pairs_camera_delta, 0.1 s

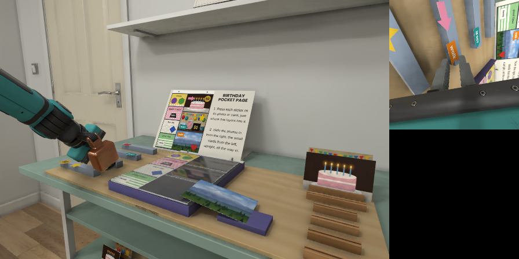R -288 94 772, 38 54 75, 35 -84 42, 18. Camera 288, 0 -98 -19

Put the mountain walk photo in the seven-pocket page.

position x=+0 y=-14 z=-2 rotation rx=-1.0 ry=-0.1 rz=+0.4
